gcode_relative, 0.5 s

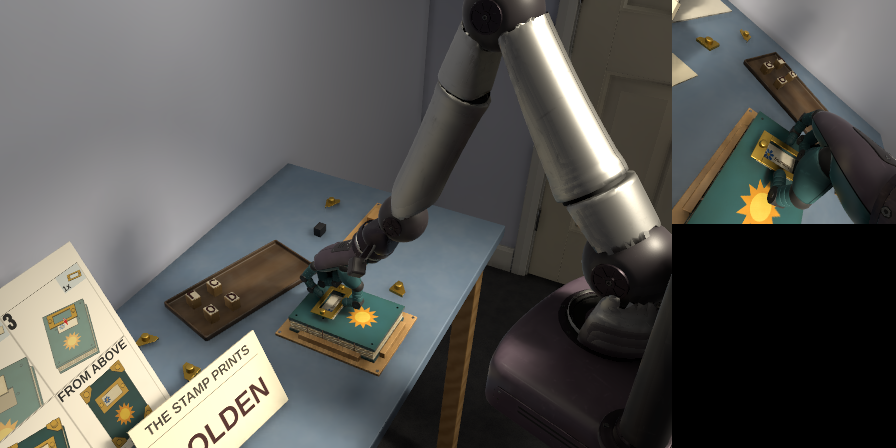R 490 114 47, 0 2 -100, 95 32 0, 23, tips 16 20 107, 17 72 108, 6 45 62, -10 43 56, -22 42 51. Base. Camera -198 748 887, 59 -55 -58, -68 -73 0

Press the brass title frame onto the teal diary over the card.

G91 G1 X0.0 Y-0.7 Z-4.8 A0.9 B-0.6 C0.1 S7.8
